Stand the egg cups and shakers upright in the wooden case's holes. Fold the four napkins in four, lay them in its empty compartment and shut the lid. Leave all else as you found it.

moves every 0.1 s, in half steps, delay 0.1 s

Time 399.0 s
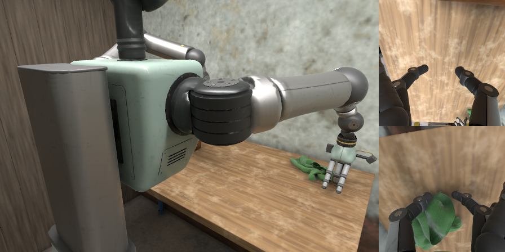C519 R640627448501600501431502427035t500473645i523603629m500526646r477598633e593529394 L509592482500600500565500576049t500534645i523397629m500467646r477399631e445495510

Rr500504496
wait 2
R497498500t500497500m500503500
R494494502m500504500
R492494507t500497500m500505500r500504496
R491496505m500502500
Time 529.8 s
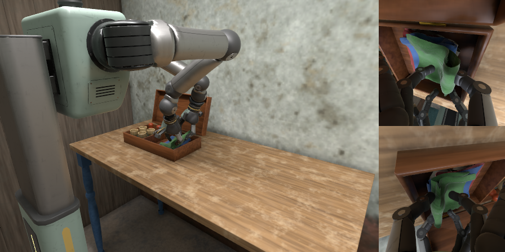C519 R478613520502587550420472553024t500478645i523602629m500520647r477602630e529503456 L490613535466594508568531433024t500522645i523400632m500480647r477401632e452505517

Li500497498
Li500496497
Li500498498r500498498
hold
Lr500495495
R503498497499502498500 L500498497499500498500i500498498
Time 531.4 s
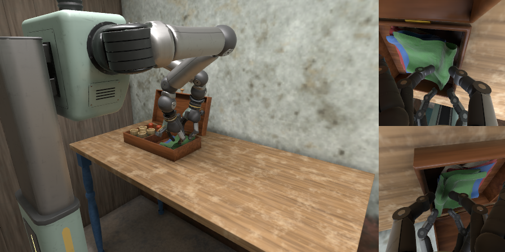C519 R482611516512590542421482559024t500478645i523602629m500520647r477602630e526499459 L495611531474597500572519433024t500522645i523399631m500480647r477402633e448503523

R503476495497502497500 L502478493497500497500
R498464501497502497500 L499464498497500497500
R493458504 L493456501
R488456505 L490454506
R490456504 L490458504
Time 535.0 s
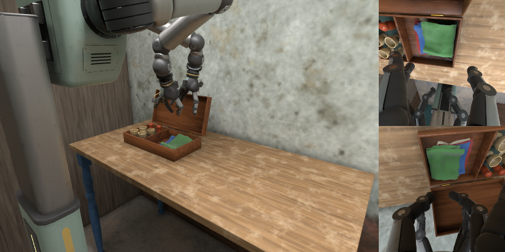C519 R481574517516590540422487561024t500478645i523602629m500520647r477601630e523466461 L494574531478598496573514433112t500564649i523423647m500434650r477422645e443469529

Li500500499
Lt500503498i500501499m500500499r500502500
R502498493 L497494503t500495499i500505500m500504500r500505500
R507498486499502498500 L495490507502500499500t500492499i500508500m500507500r500508500
R516498473497502500500 L492480515502500496500t500490499i500509500m500509500r500510500
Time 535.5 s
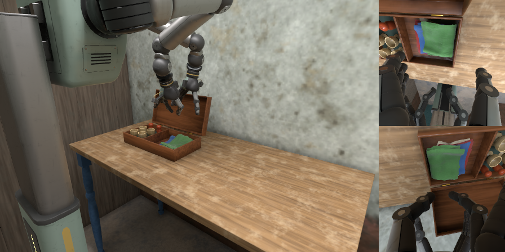C519 R482574517516590539422487561024t500478645i523602629m500520647r477602630e523466461 L494574532478598496573514433126t500574646i523428647m500429647r477428646e443469529

R525498459497502500500 L487470522502500493500t500490500i500510500m500510500r500510500
R533498447496502498500 L485456532503498492500t500491500i500510500m500510500r500511500
R542498439493502498500t500499500m500501500e531486460 L483446541505498490500t500493500i500510500m500510500r500505500
R548498437493502498500t500495500m500504500e536482450 L480440550505500488500t500494500i500504500m500504500r500505500
R553498436492502499500t500492500m500508500 L479438555504500486500t500494500i500504500m500504500r500505500
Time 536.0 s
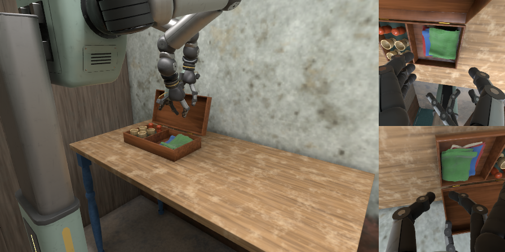C519 R490574505517592536423490563024t500478645i523602629m500520647r477601630e530464453 L492565540485599499574511434099t500560645i523444647m500443647r477443647e435461536

R557502437493502501500t500490500m500510500 L482446558505500488500t500493500i500506500m500506500r500508500
R562502440493502501500t500488500m500511500 L484460561503500492500t500492500i500509500m500509500r500510500
R567504439491500502500t500488500m500511500e552516407 L490472565503500492500t500492500i500511500m500511500r500511500
R565504438491500502500e550520399 L493478565503500492500t500492500i500511500m500511500r500511500
R565504438491502502500e541530398 L494480566502500493500t500493499i500505500m500505500r500505500
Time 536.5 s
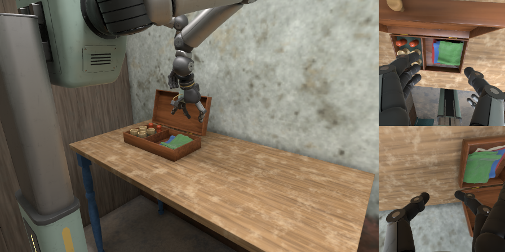C519 R506575489517594529424494564050t500466645i523602629m500533647r477602630e542464433 L488552556495600503575505434080t500551645i523453647m500453647r477454647e422453544

R562502440493502501500e533528397 L491482566502500493500t500493499i500505500m500505500r500505500
R562502440493502501500 L490482567503500492500t500493500
R564502439493502501500e517524398 L493484568503500492500t500501500r500503500
R564504442493502501500e509526407 L496490559502500493500t500499500i500501500m500501500r500501500
R565506441491500502500 L501496550t500497500i500503500m500503500r500503500e507526505
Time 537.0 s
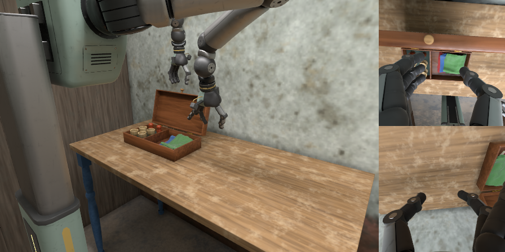C519 R522576474515596523424497565059t500461645i523602629m500537647r477602630e551470404 L487548573502600505575502434064t500543645i523461647m500461647r477461647e417452546

R556502449493500501500 L507504542t500495500r500502500
R545500458493502501500 L512512538t500495500
R532502470 L510512526502500499500t500495500i500503500m500503500r500503500
R518500481e498512473 L504506517t500499500i500501500m500501500r500501500
R506498489 L499502508t500499500
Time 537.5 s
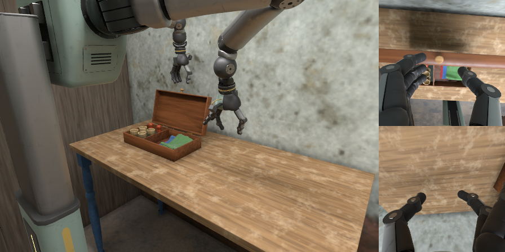C519 R537577460514598516425500566059t500461645i523602629m500537647r477601630e550473387 L489549586504600505575500434058t500540645i523464647m500464647r477463647e422459545

hold
hold
hold
hold
hold
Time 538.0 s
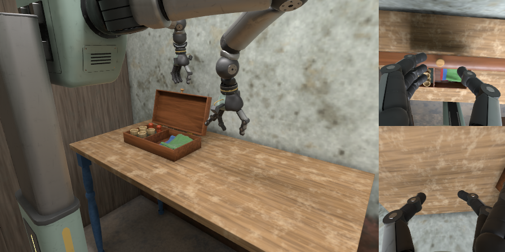C519 R539577458514598516425500566059t500461645i523602629m500537647r477602630e550474384 L490550588504600505575500434056t500538645i523465647m500465647r477465647e423460545

L496506498t500497500i500503500m500503500r500503500
L496514498t500498500i500501500m500501500r500501500
L493526498t500492498i500505499m500505499r500504499
L493534498t500497500i500503500m500503500r500502500
L494536500t500499500i500501500m500501500r500501500
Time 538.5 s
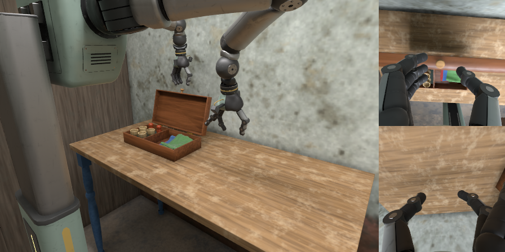C519 R539577458514598516425500566059t500461645i523602629m500537647r477602630e550474384 L489553587504600506575500434052t500536645i523466647m500466647r477466646e423461546

L496528501t500496500i500503500m500503500r500503500
L496522498t500499500i500502500m500502500r500501500
L497516497t500498500
Lt500494499i500504499m500504499r500503500
Lt500499500i500501500m500501500r500501500
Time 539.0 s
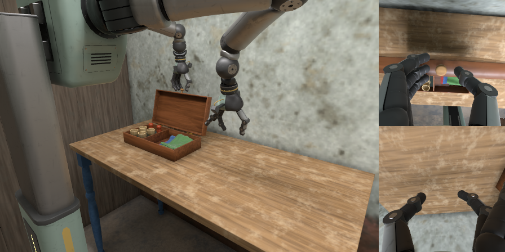C519 R539577458514598516425500566059t500461645i523602629m500537647r477602630e550474384 L489560587504600505575500434045t500532645i523470647m500470647r477469646e423465547

Li500501500m500501500
Lt500498500i500504500m500504500r500503500
Lt500496500r500505500
Li500505500m500505500
Lt500496500i500504500m500504500r500504500
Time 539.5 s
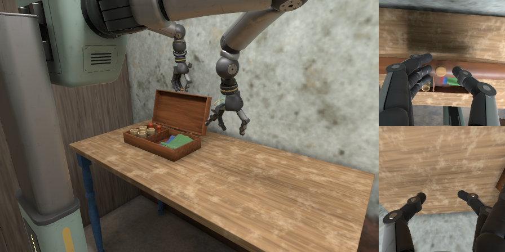C519 R539577458514598516425500566059t500461645i523602629m500537647r477601630e550474384 L489561587504600505575500434036t500528644i523475646m500475646r477473646e423465547

Lt500496500i500504500m500504500r500504500
Lt500496500i500504500m500504500r500504500
Lt500496500i500504500m500504500r500504500
Lt500496500i500504500m500504500r500504500
Li500504500m500504500r500504500
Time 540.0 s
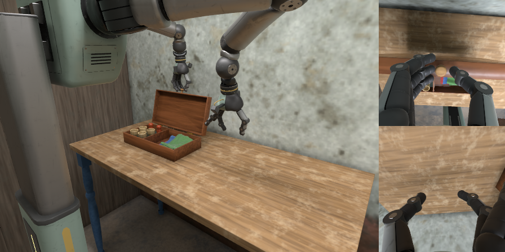C519 R539577458514598516425500566059t500461645i523602629m500537647r477601630e550474384 L489561587504600505575500434025t500523644i523480646m500480646r477479646e423465547

Lt500496500i500504500m500505500r500504500
Li500504500m500499500r500504500
Lt500496501i500504501m500499500r500504501
Li500504500r500504500
Lt500496501i500505500r500505500
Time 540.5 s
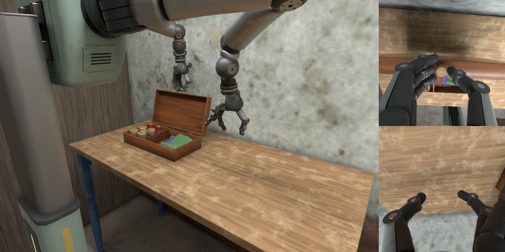C519 R539577458514598516425500566059t500461645i523602629m500537647r477602630e550474384 L489561588504600505575500434020t500518645i523486647m500481647r477484647e423465547

Lt500495500i500506500r500506500
Lt500500499i500505500r500505500
Li500505500r500505500
Li500505500r500506500
Lt500499500i500501500r500501500
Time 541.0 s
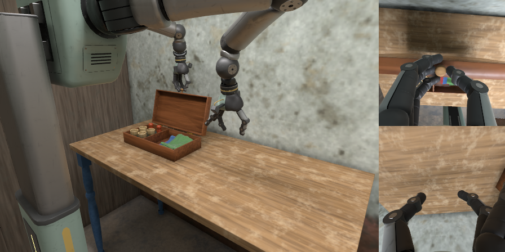C519 R539577458514598516425500566059t500461645i523602629m500537647r477602630e550474384 L489561587504600505575500434019t500517645i523493647m500480647r477491647e423465547

Lt500492498i500502499m500504499r500502499
Lt500488496i500504497m500506498r500503497
Lt500491497i500503498r500502498
Lt500491497i500503499m500507498r500502499
Lt500490496i500502499m500508497r500502499
Lt500488495i500503499m500509497r500503499
Lt500487494i500503499m500510497r500503499
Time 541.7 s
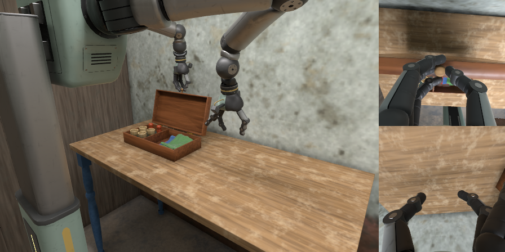C519 R539577458514598516425500566059t500461645i523602629m500537647r477602630e550474384 L489561587504600505575500434016t500514644i523498645m500481647r477496645e423465547

Lt500484493i500504499m500512497r500504499
L492498497t500484492i500503498m500512496
L489496491i500503499m500513496r500503499e488502508
L484494485502500499500m500514495
L479492482503500497500t500485493m500515495
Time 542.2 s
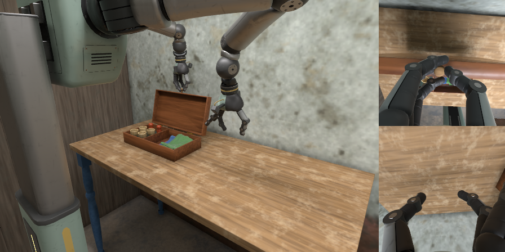C519 R539577458514598516425500566059t500461645i523602629m500537647r477601630e550474384 L489560586505600506575500434015t500512644i523503643m500480647r477501643e422465547

L475492477505500496500
L472492474506500495500
L467492468505500493500
L464494465506500492500
L463496463508500493500
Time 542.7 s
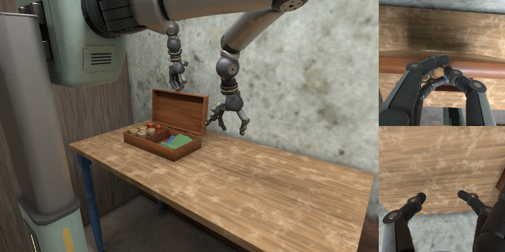C519 R539577458514598516425500566059t500461645i523602629m500537647r477601630e550474384 L484558580509599511575500434015t500512644i523504643m500480647r477502643e410461553

L463498463508500493500
L463500463508500493500
L463502463506500492500
L463506463506500492500
L463508463509500492500
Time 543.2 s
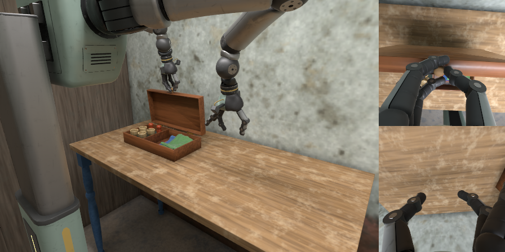C519 R539577458514598516425500566059t500461645i523602629m500537647r477601630e550474384 L476557570516597518575500434015t500512644i523504643m500479647r477502643e396458557

L464510465508500493500
L468510469506500495500
L473512475506500495500
L477512480506498495500
L484508488
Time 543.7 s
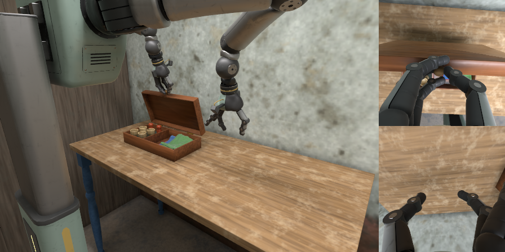C519 R539577458514598516425500566059t500461645i523602629m500537647r477601630e550474384 L468558562522594526575500434014t500512643i523504643m500479647r477502643e387458559

L490506495
hold
Lt500486494m500516495
hold
Le494518505
Le488540511
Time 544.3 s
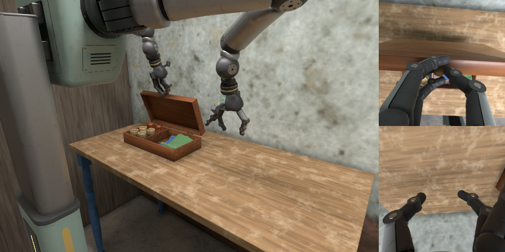C519 R539577458514598516425500566059t500461645i523602629m500537647r477601630e550474384 L467559560523593528575501434014t500511644i523504643m500479647r477502643e386458559

Le485554513
Le484556512
L496506501m500517494r500501500e487552509
Le492550507
L490508495500500500500
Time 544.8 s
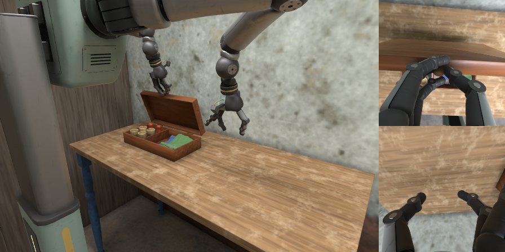C519 R539577458514598516425500566059t500461645i523602629m500537647r477602630e550474384 L467558560524593527575500434014t500511644i523504643m500479647r477502643e383470561

L484510488503500497500
L477512477506500495500e487500501
L474514473508500493500e484494500
L471516470508500493500
L470520468508500493500
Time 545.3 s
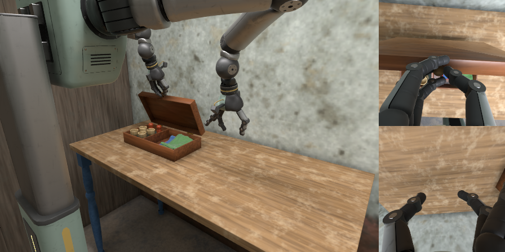C519 R539577458514598516425500566059t500461645i523602629m500537647r477601630e550474384 L463560556527591531575501434014t500511644i523504643m500479647r477502643e380473562

L468524467509500492500
L470526468511500491500
L470528468511500491500
L471530470509500492500
L471532470509500492500
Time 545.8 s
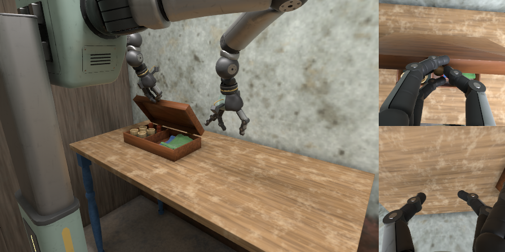C519 R539577458514598516425500566059t500461645i523602629m500537647r477602630e550474384 L456565548534585539575501434014t500511644i523504643m500479647r477502643e378477562

L474532473511500491500
L475534474511500491500
L474538473511500491500
L476538476511500491500
L476540479511500491500e520554493
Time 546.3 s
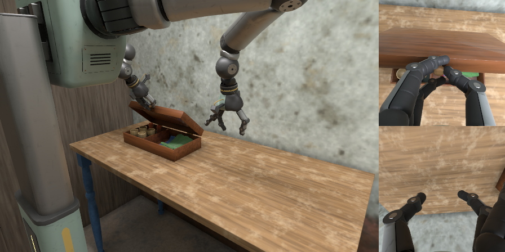C519 R539577458514598516425500566059t500461645i523602629m500537647r477602630e550474384 L450573540541578547575500434014t500511644i523504643m500479647r477502643e382486562

L480538477511502491500e489590488
L484536482509500492500e453612483
L484532485509500492500t500488495i500501500m500519494e453588480
L485530486509500492500e489544488
L487532485509500492500e522516494
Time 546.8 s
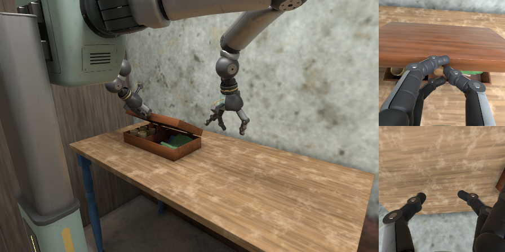C519 R539577458514598516425500566059t500461645i523602629m500537647r477602630e550474385 L445582534547571553575500434014t500511644i523504643m500479647r477502643e378507558

L487532485509500492500e534508497
L488532486509500492500e541508496
L489534488509500492500e544510493
L489534488509500492500e545512490
L489534491509500492500
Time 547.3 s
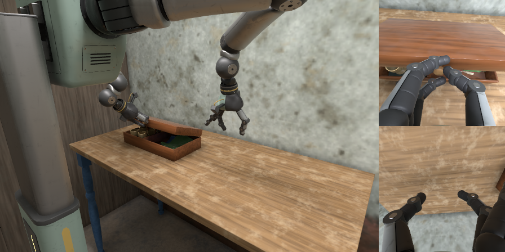C519 R539577458514598516425500566059t500461645i523602629m500537647r477601630e550474385 L442590531551563558575500434014t500511644i523505643m500479647r477502643e385511556

L492530494508500493500
L495526494508500493500t500489495i500501500m500517494r500502499
L495526494508500493500
L496524495506500495500
L497520497505502496500
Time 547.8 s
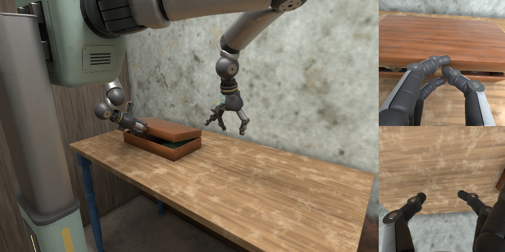C519 R539577458514598516425500566059t500461645i523602629m500537647r477602630e550474384 L439599528555555563575501434009t500509643i523505643m500482646r477503643e391518552

L499512498502502496500
hold
Lt500491495m500505499r500500501
L497500500t500490495m500505499
hold
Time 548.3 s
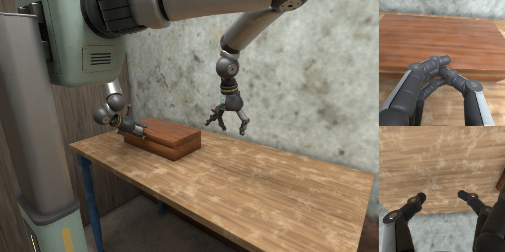C519 R539577458514598516425500566059t500461645i523602629m500537647r477602630e550474384 L439602528557552564575500434000t500503641i523505643m500490644r477505642e394520551

Lr500501500
L497498497t500493497i500499500m500507498r500499500
L495492494t500500499i500493502m500504500r500494502
L489484491t500509503i500486503m500501500r500486503
L484476485t500513504i500484503m500499501r500484504
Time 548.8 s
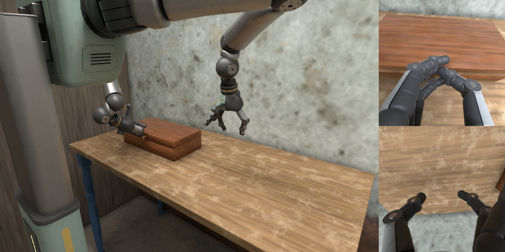C519 R539577458514598516425500566059t500461645i523602629m500537647r477601630e550474384 L439601527557552564575500434000t500501641i523504643m500488645r477504643e393520551

L483474480498498501500t500509504i500490503m500501501r500490503
L483478480494498505500t500509502i500492501m500497501r500492501
L484480482489500509500t500509501i500492500m500494500r500492500
L484482482485502513500t500511500i500490500m500491500r500490500
L483484480483500514500t500512500i500488500m500489500r500488500
